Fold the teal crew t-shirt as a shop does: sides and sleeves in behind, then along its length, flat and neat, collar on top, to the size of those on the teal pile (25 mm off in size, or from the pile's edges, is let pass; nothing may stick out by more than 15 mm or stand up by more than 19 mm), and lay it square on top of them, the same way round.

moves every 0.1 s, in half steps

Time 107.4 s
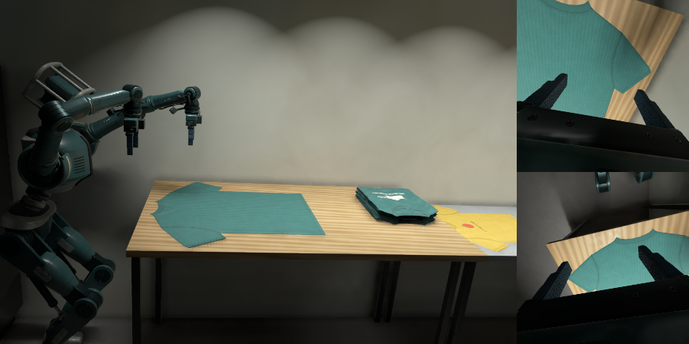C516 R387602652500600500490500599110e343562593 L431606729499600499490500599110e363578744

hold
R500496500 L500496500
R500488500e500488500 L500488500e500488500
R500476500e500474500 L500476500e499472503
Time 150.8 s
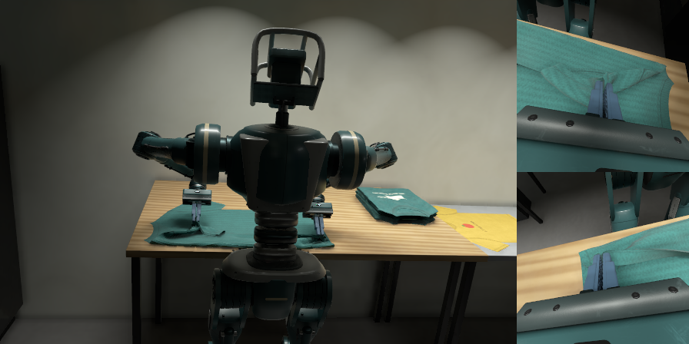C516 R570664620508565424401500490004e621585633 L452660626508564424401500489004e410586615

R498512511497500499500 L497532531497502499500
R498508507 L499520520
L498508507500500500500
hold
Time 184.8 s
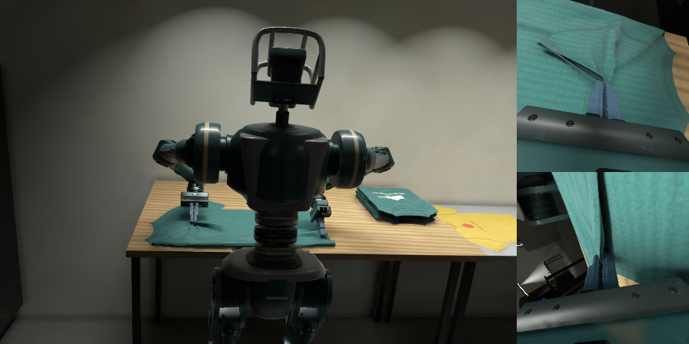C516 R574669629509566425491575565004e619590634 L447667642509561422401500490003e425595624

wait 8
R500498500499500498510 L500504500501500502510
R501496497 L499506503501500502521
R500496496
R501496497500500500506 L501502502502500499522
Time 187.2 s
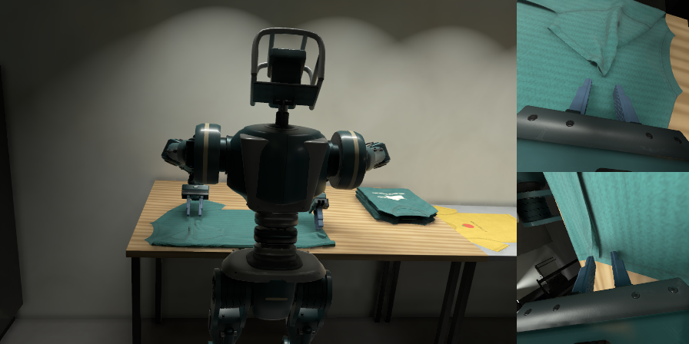C516 R572666642508573432491568572026e616586636 L446665656507571430401500490036e431593628

R496482534522500502500 L498480527525500503500
R497478536523500504500 L498476529526500501500e469456493
R496472534523500504500 L496474527526500501500
R494468534522500502504 L498472527525500503500
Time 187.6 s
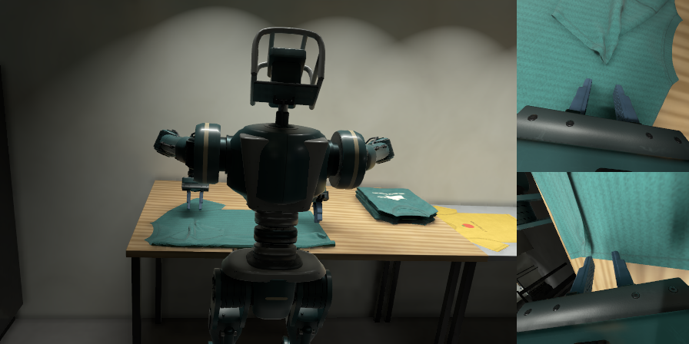C516 R571661649506583445489555583030e619581635 L445660661506583444401500490036e424585626

R495466536522500502500 L498468527525500503500
R495464536522500502500 L498464527524500501500
R497460536523500504500 L497460525524500501500
R498462533520500503500 L497462520522500502500
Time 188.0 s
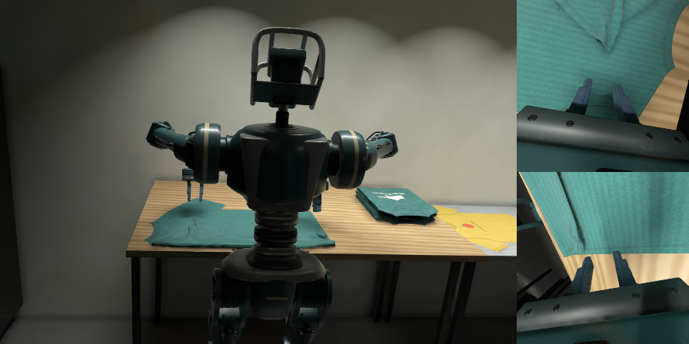C516 R570653657504591460488540591034e622575633 L445653667504591460401500490036e419577623

R498476522513500501500 L499476513513500501500
R499492509504500500503
L499500503500500500500
R500500500 L500500500
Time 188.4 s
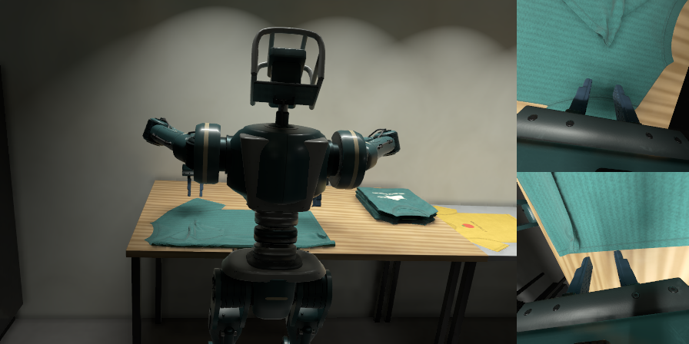C516 R570650660504594465488535593037e622573633 L444650669504594465401500490036e417575622

hold
hold
hold
R504504477506500500500 L500504472507500502497
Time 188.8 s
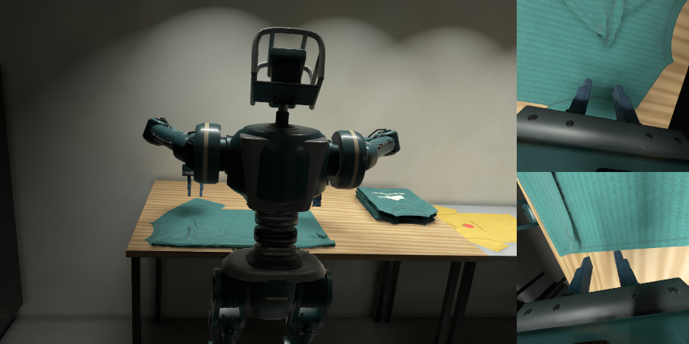C516 R570650659504594465488535593037e622573633 L445650668503594466400500490036e417575622

R510506453511500500500 L503506441511500502493
R512508442513502501500 L504506428513500501500
R509510445514502503500 L505506431513500501497
R508512450513502501500 L503510437513498501500
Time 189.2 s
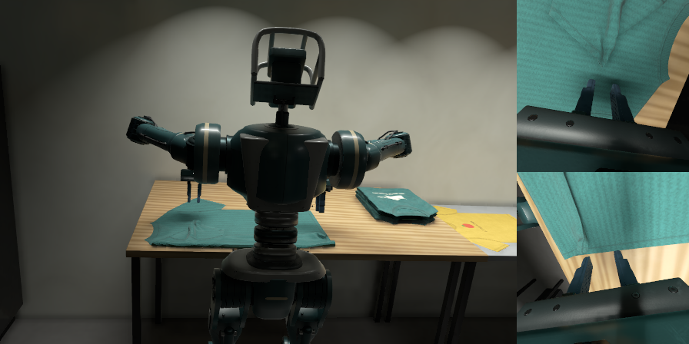C516 R572652648502597475489525596037e631573626 L445651654502597476401499490026e405573611

R509512451513502501500 L503512441513498499497
R507512452513500501500e529498469 L502512444513500499500e467494455
R506514455513500501500 L502512445513500501496
R507516458513500501500 L504512449513500501500
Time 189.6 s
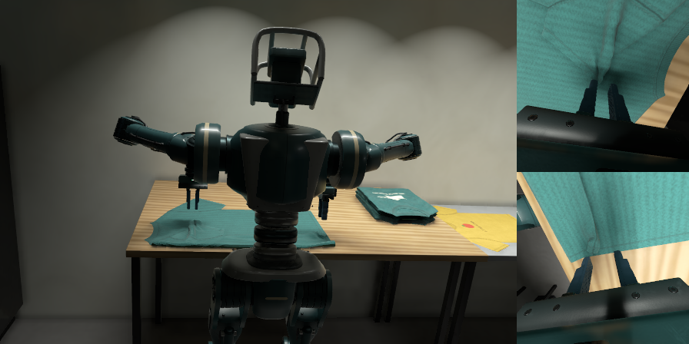C516 R574655638502599485489515598037e637573619 L446654642501599486401500489019e398572601

R506516461513502501500 L503516454511500502497
R505516464513502501500 L503516458513500501500
R504516466513500501500 L502516461513500501500
R503518464509500501500 L503516463509500501500
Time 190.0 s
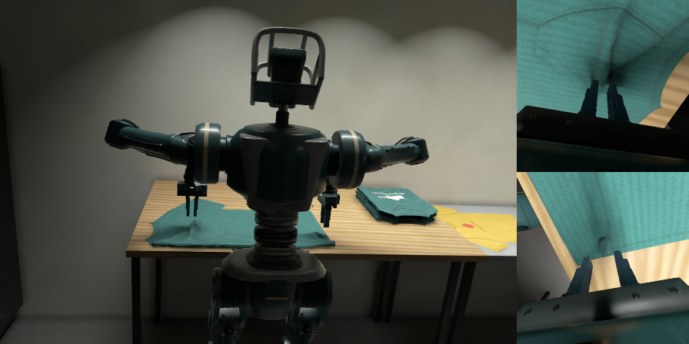C516 R575658630501600495489505599037e641575614 L446657633500600496401500489016e393573593

R503520464506500500500 L503520464504500500500
R504524466504500500500 L503524464504500500500
R505526468504500500500 L502524467504500500497
R503524475504500500500 L503522475
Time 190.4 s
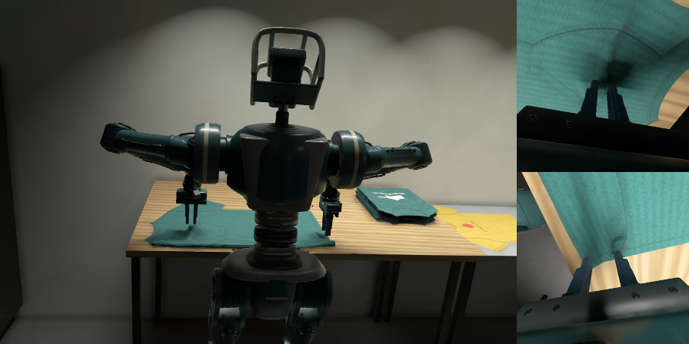C516 R575663623500600499490501599037e643578611 L447662626500600499401500489013e391576589

R502522484 L502520484504500499500
R502518493 L499516492
R499514498 L497512499502500499503
R500512500 L498510501
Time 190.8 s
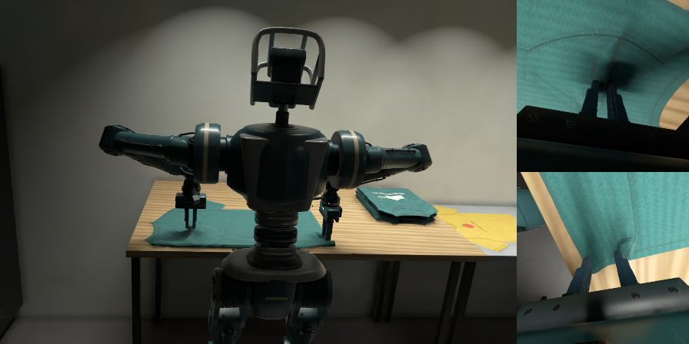C516 R575666622500600499489501599037e643580610 L447665625500600501401500489016e391577588

R500510500502500499503 L500510500499500503506
R500508500 L497508499
R500508500500500500504 L496506500500500500504
R501506502 L496506500
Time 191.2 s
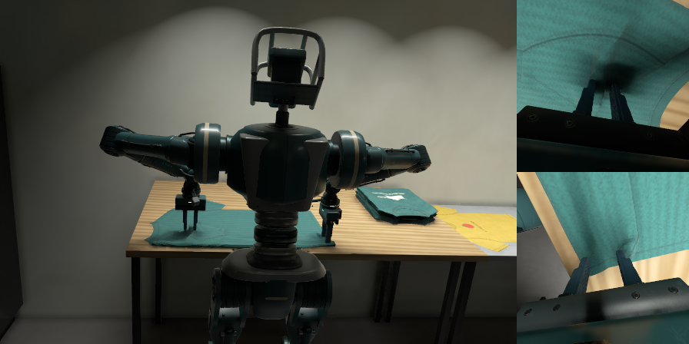C516 R576668622500600500489500599044e643581611 L446667625500600500401500489024e391578588

R500506504500500500504 L496506500500500500505
L496504500
R500504504501500502512 L494504500500500500506
R500504504 L493506498
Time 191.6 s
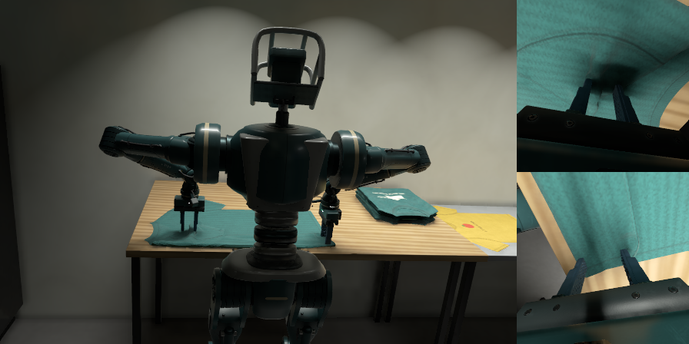C516 R575669623500600500489500599060e643582611 L445668625500600500401500489035e391578588

R500504506500500500514 L493506498500500500506
R498502507 L491506499
R498502507500500500514 L491504499500500500506
R498502507 L493504498
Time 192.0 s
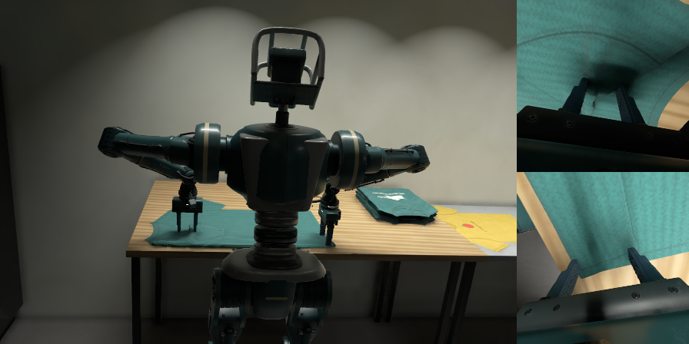C516 R575670624500600500490500599082e642582612 L444669624500600500401500489047e390579586

L496502500
R501500502
R501498502
R501494502 L499494503
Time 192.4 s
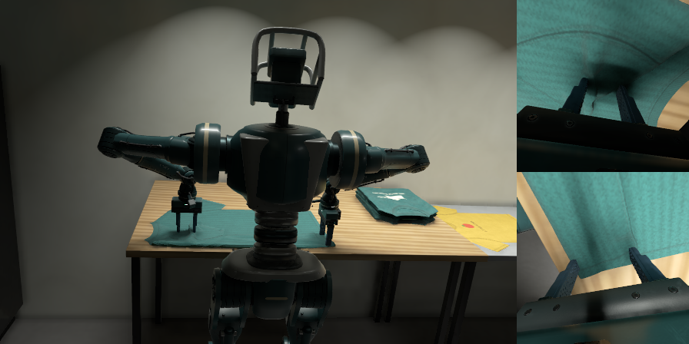C516 R575670624500600500489500599082e642582612 L443669624500600500401500489047e390579586

R499486503 L500486504
R499476503 L500476506
R500470504 L500470506
R500470506 L502468510
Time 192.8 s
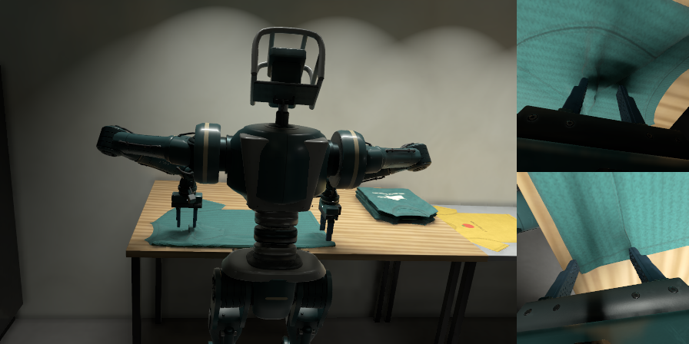C516 R575665625500600500490500599082e643580611 L443664626500600500401500489047e390577585

R499470509500500500494 L502470512
R497474510 L501476514
R498478511500500500490 L500480517500500500497
R498480516 L501480523
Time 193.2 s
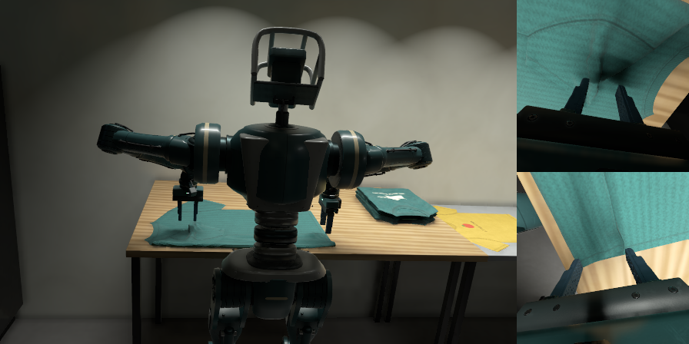C516 R575659628500600500490500599071e643578610 L444659629500600500401500489044e390576585

R496480523500500500495 L500480528
R495482526 L502482532
R494482528499500498495 L499484537
R493482533 L500484539
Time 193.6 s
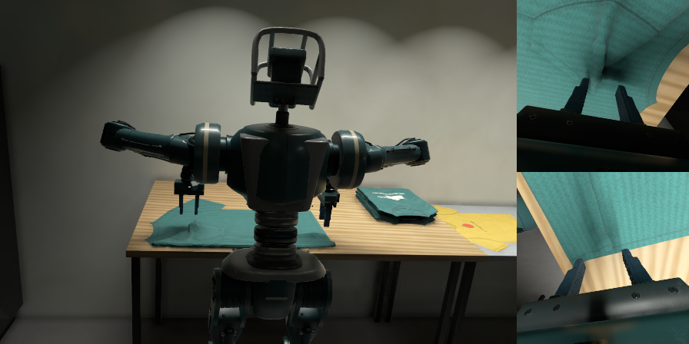C516 R574655633500600500490500599061e642576612 L444655636500600500401500489044e391574589

R492484535500500500494 L500484543500500500497
R491484538 L499484548
R492486540500500500495e488488518 L499486552
R491486544e483486522 L500488556e518488534
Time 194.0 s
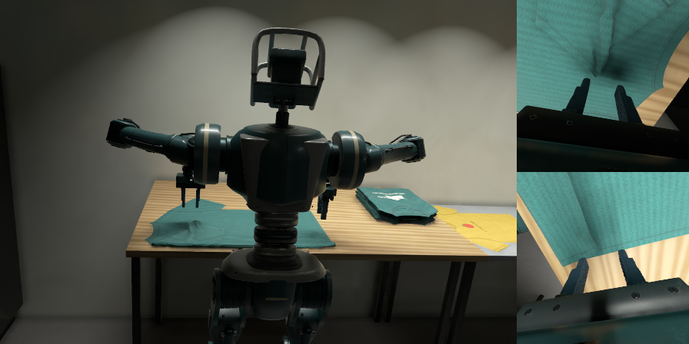C516 R572652641500600500490500599050e640574616 L443652646500600500401500489041e394573594

R491488544e484488519 L499490552e518488534
R494492528 L500494534e513494523
Le505496509
hold
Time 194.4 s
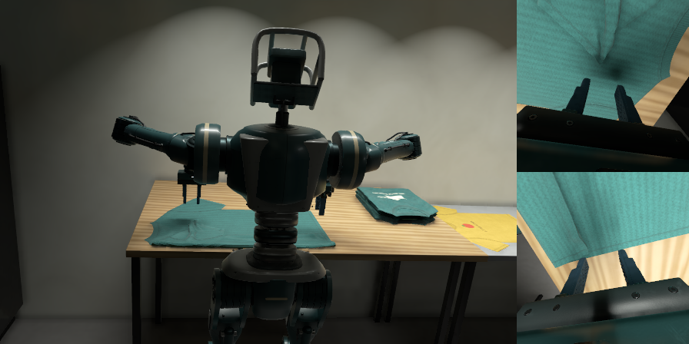C516 R571651646500600500490500599050e637573619 L443651652500600500401500489041e397571600

hold
L503504480
L503510458
L506516444
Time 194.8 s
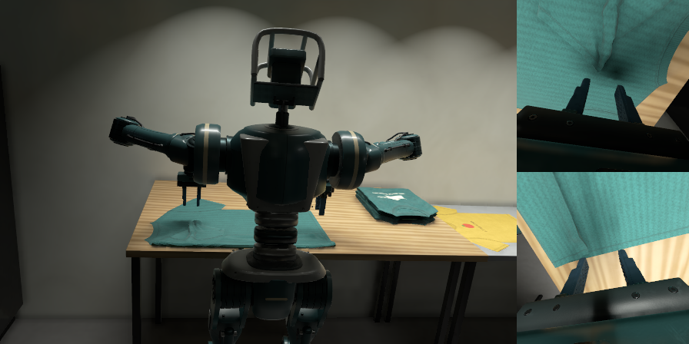C516 R571651646500600500490500599050e637573619 L444652646500600500401500489041e395572597

L508518439500500500504
L509518436
L508520437500500500504
L506522440
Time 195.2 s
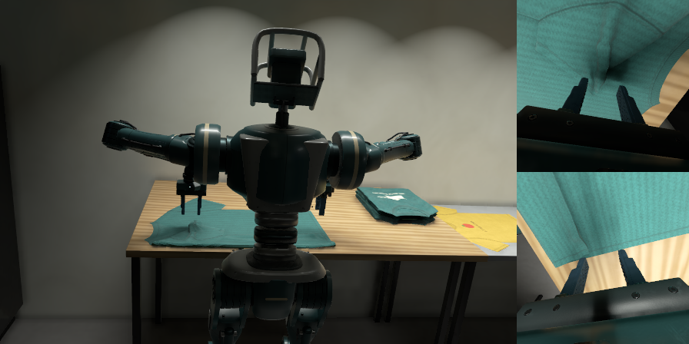C516 R571651646500600500490500599050e637573619 L446656633500600501401500489048e392574590

L507524446
L507524457
L505526464
L504526471
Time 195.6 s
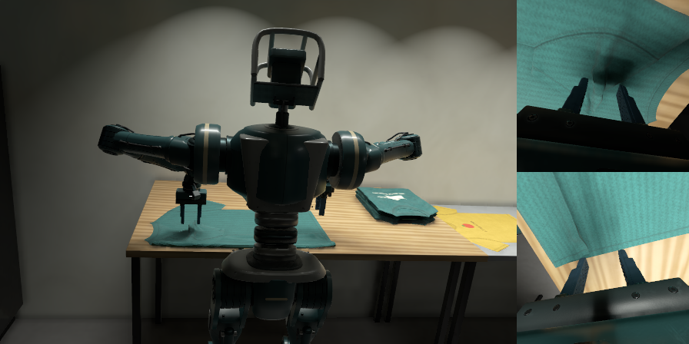C516 R571651646500600500490500599050e637573619 L447662624499600500401500489048e390577586

L501526476500500500503
L502524482
L501522487
L502520493
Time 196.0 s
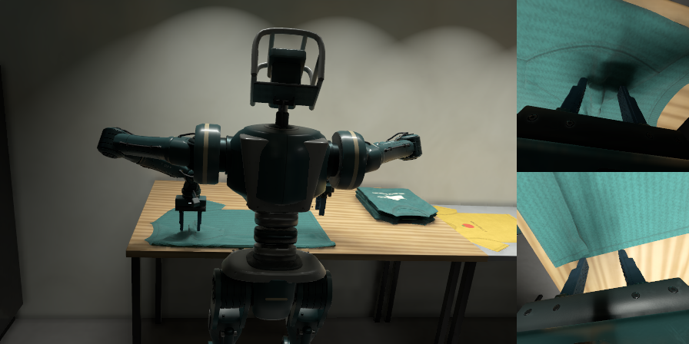C516 R571651646500600500490500599050e637573619 L447667621499600501401499489051e390579586

L501516497
L500510500
hold
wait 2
L500502500
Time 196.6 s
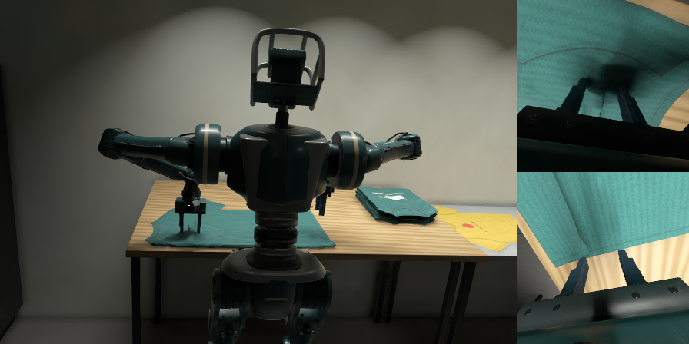C516 R571651646500600500490500599050e637573619 L447668621499600501401499489051e390580586

L500506500
L500508500
L500510500
L500508500499500498497
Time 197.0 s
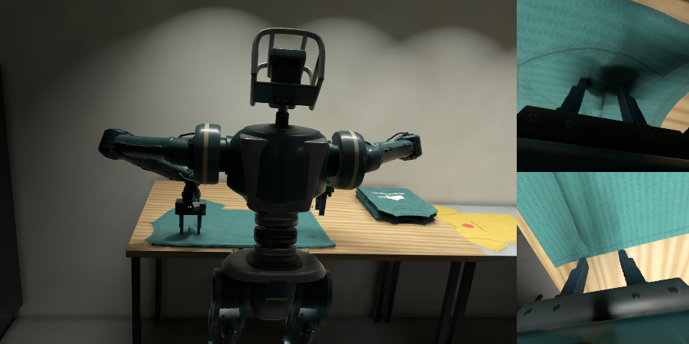C516 R571651646500600500490500599050e637573619 L447670621499600501401499489051e391580587

L500508500
L500506500500500500500e499506498
Le499506498
hold
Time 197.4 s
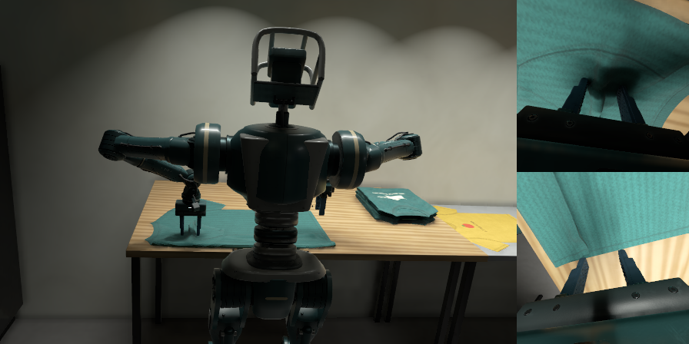C516 R571651646500600500490500599050e637572619 L447670621500600500401500489048e391581587

hold
L499504498500500500503
hold
hold
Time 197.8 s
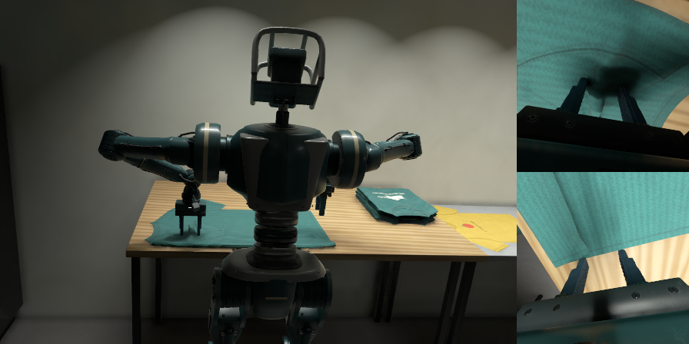C516 R571651646500600500490500599050e637572619 L447670621500600501401500489051e391581586

L500504500500500500497
hold
hold
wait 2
L499506498498500501506
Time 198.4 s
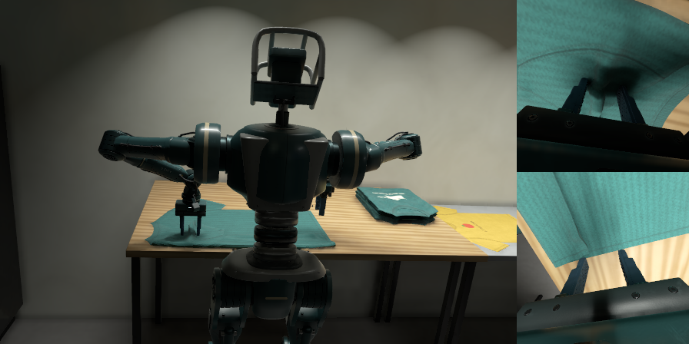C516 R571651646500600500490500599050e637572619 L447670621500600501401500489048e391581586

L499508498
hold
hold
L497506499500500500505
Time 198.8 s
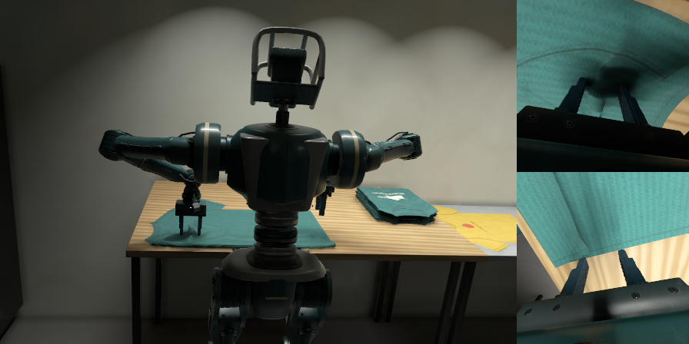C516 R571651646500600500490500599050e637572619 L448671621499600500401499489053e391581587

hold
L497508499500500500505
L496506500
L493506498500500500505
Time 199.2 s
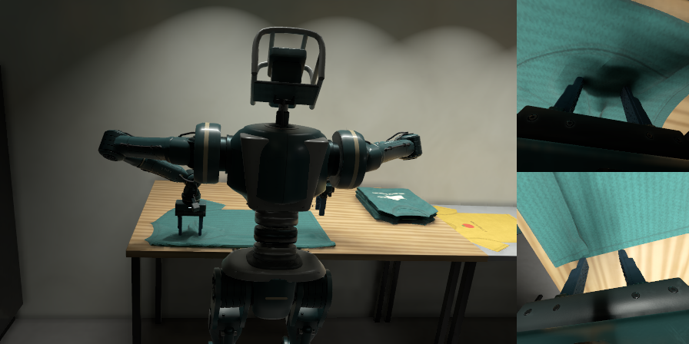C516 R571651646500600500490500599050e637572619 L447670621500600501401500490062e391581586

L493508498
L493506498500500500505
L489506498
L489508498498500501505
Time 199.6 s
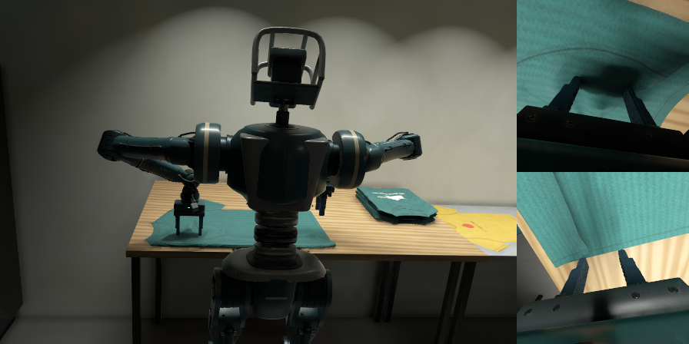C516 R571651646500600500490500599050e637572619 L446671620500600501401500490071e390581585

L489508498
L489506498
hold
hold
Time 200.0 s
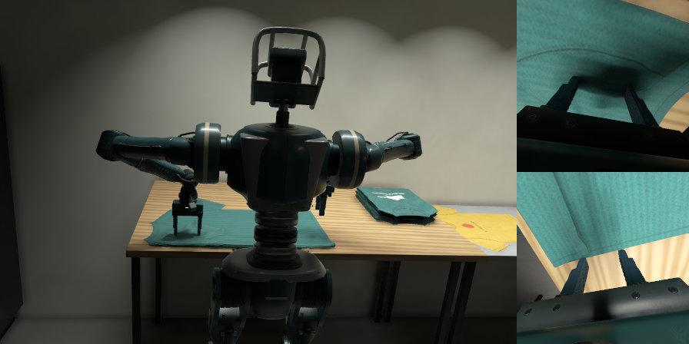C516 R571651646500600500490500599050e637572619 L445671620500600500401500490075e390581584

hold
hold
R498496505 L497488499
R498490511 L498470501
R499486515 L500460504
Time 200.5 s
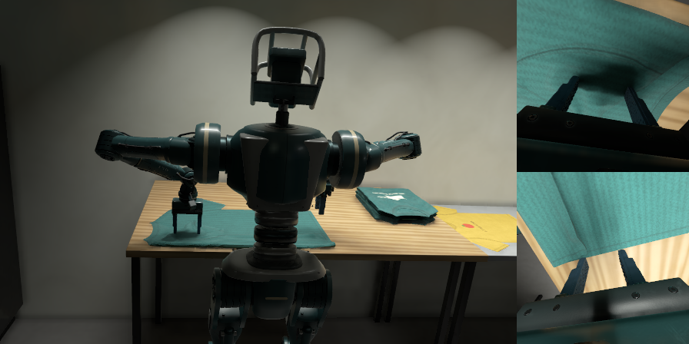C516 R571650647500600500490500599050e637572619 L444668620499600500401500490075e389580582

R499484515500500500497 L501458504500498500496
R499482515 L501460504500484500500
R498480518 L501462508500472500494
R497480520 L502462510500466500500
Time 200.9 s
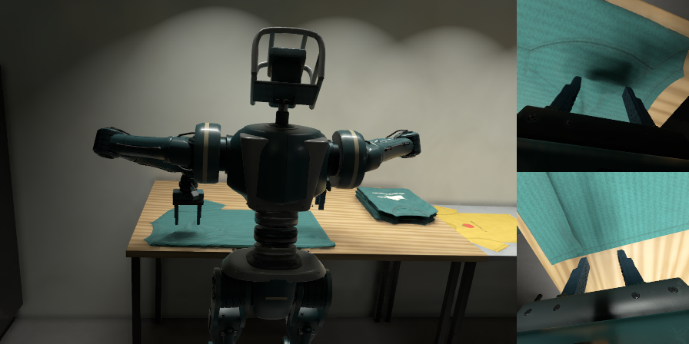C516 R571646651500600500490500599047e636571620 L445659621500600500402500479068e388578580

R498480522 L501462513500464500497
R500480522 L500464517500464500500
R498478522500500500497 L502464521499464498497
R499476524 L501464523500464500500
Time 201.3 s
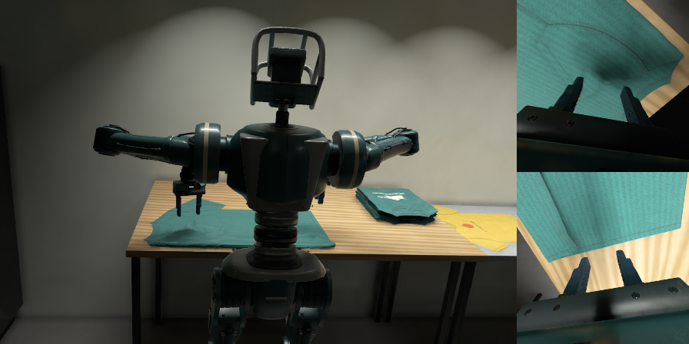C516 R570642655500600500490500599044e635569621 L445651625500600500411500455062e388576580

R499476524 L500464528500464500497
R499476524 L499466530500466500500
R499474524 L500466532500466500496
R499474524 L499466535500466500500e508482520
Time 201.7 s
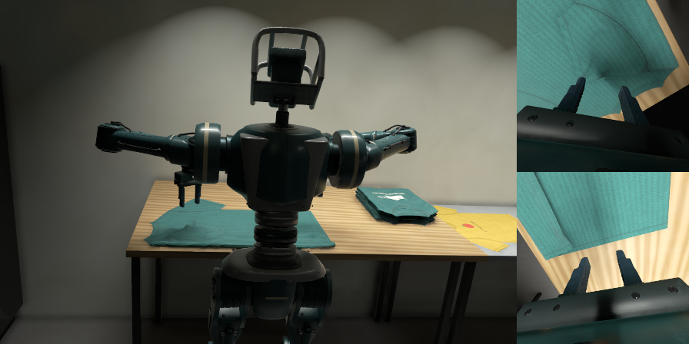C516 R570636661500600500490500599044e633567623 L445644631500600500426500433055e389574583

R499476526500500500497 L500466539500464500497
R499476524 L500466543500464500500
R497476525 L500468545500464500497
R497476525 L497468548500466500500
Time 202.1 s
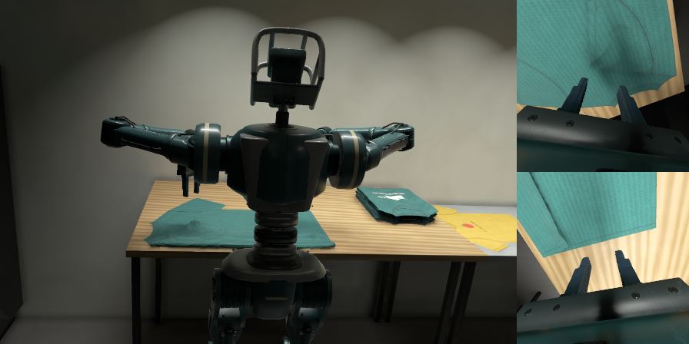C516 R570631666500600500490500599041e631565624 L445636639500600500446500416049e391571589

R499476524 L498470550500466500497
R500478522 L499470552500464500500
R500478522501500502497e490486506 L498470555502464499496
R499480520 L497472559502466499500
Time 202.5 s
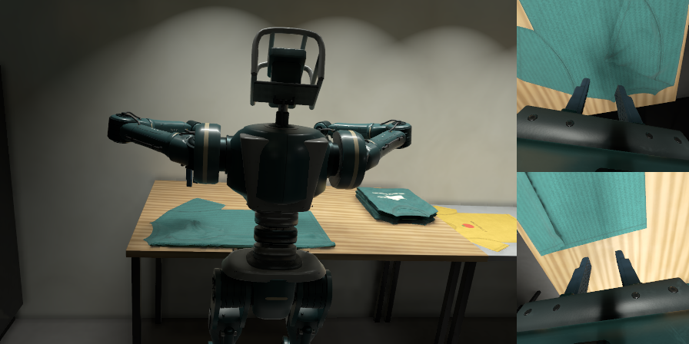C516 R570626671500600500490500599039e629563626 L444630651500600500470500405042e395568595

R498480518 L496472562500466500497
R498484518 L498472565500464500500e529480542
R498484518 L498474567500464500497
R499486515 L496476568503466501500
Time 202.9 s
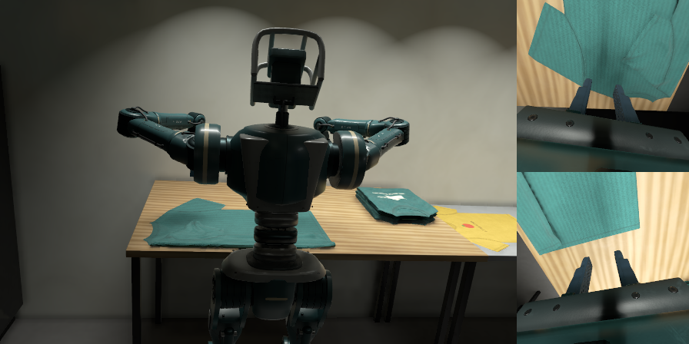C516 R569623675500600500490500599038e628562627 L444624664500600500495500400036e401565604

R500488511500500500497 L498478565503468501500
R500494506500500500497 L499486541500480500500
L499494515500492500500
hold
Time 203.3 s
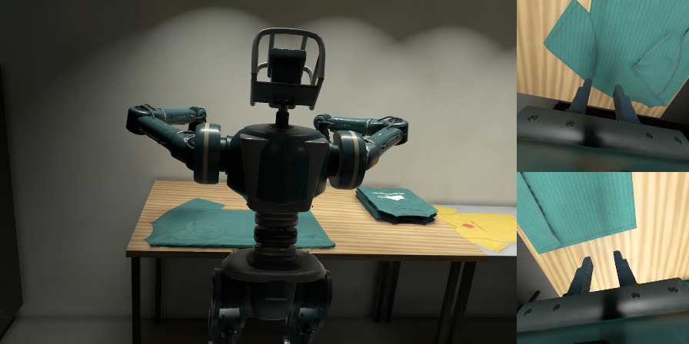C516 R569621676500600500490500599035e627561628 L443621673500600500511500401036e405564609

hold
R500500500
R500500500
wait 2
R500504500 L500504500
R500514500e498510501 L500514500e500512500
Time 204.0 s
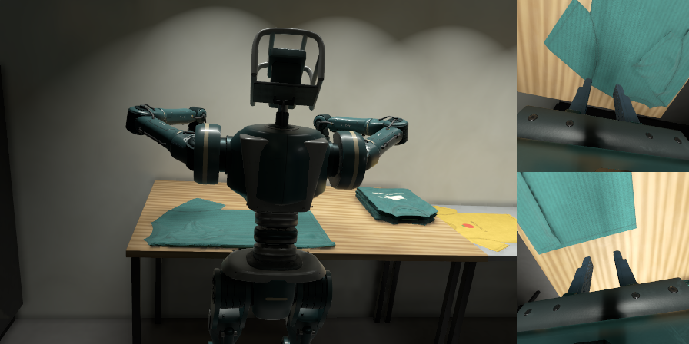C516 R569621676500600500490500599035e627561628 L443621673500600500511500401036e405564609

R500528500e498524501 L500528500e500526500
R500540500e498538501 L500542500e500538500
R500550500e499546503 L500552500e500546500
R500552500e499548503 L500552500e500548500
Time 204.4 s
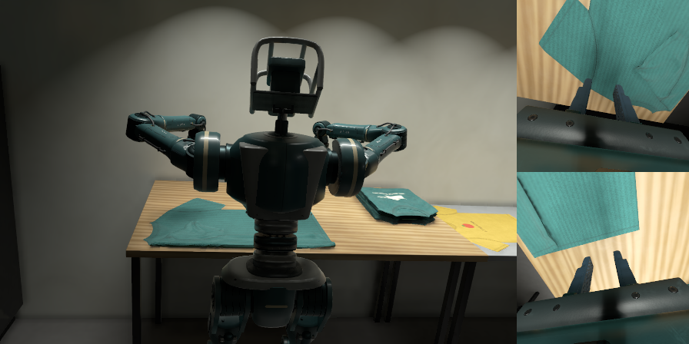C516 R569629676500600500490500599035e627569628 L443629673500600500511500401036e405571609

R500548500e498546501 L500548500e500546500
R500546500e498546501 L500546500e500546500
R500544500e498546501 L500544500e500546500
R500544500e498546501 L500544500e500546500
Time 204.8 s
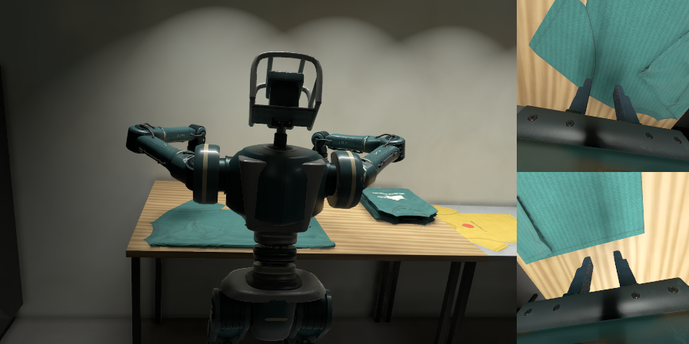C516 R569639676500600500490500599035e627578628 L443640673500600500511500401036e405581609

R500546500e498546501 L500546500e500546500
R500546500e498548501 L500546500e500546500
R500546500e498548501 L500546500e500546500
R500542500e498544501 L500540500e500544500
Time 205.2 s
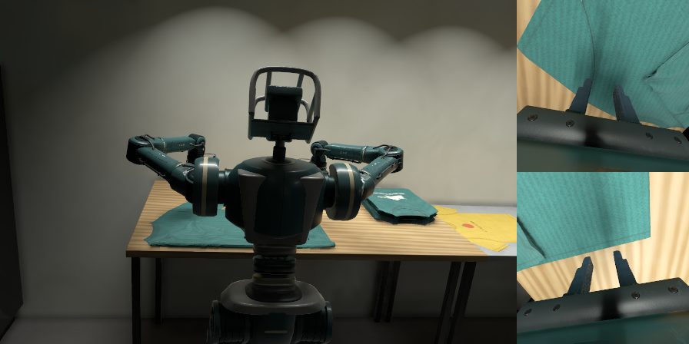C516 R569649676500600500490500599035e627588628 L443649673500600500511500401036e405591609

R500530500e498538501 L500530500e500538500
R500514500 L500514500
hold
hold
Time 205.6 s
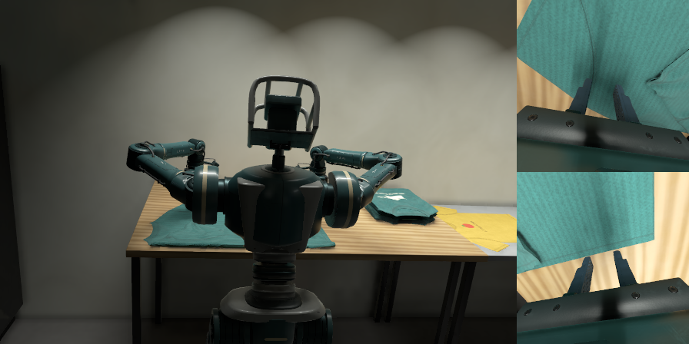C516 R569653676500600500490500599035e627593628 L443653673500600500511500401036e405596609

hold
hold
L500502500
B505500500
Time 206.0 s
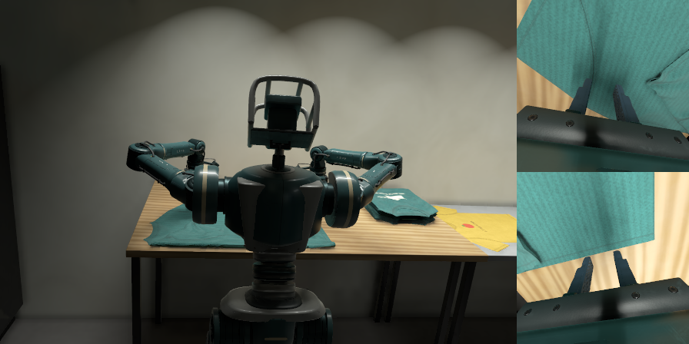C516 R569653676500600500490500599035e627593628 L443653673500600500511500401036e405596609

B515500500
B521500500
B517500500
hold
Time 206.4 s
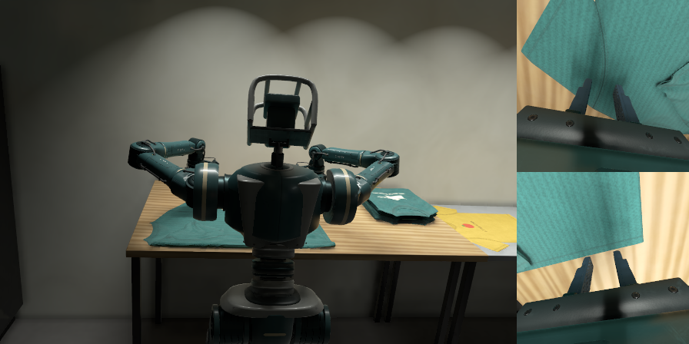C516 R569654684500600500490500599035e626593634 L442654680500600500511500401036e404596616

hold
hold
hold
hold
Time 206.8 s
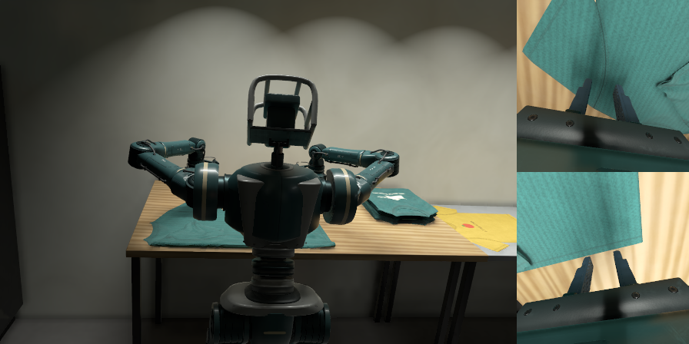C516 R569653683500600500490500599035e626593634 L443653680500600500511500401036e404596616

hold
R499500509 L499500520
R498502518 L496502540
R497506525 L496504555
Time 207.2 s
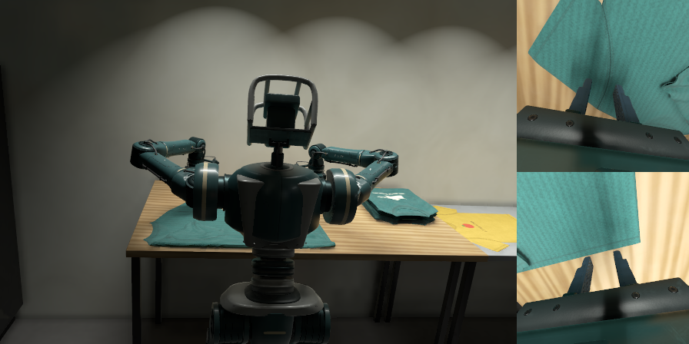C516 R568653685500600500490500599035e625593635 L442653684500600500511500401036e407596618

R498508527 L495506560
R496510529 L494508562
R496512529 L495510564
R496514529 L494512562
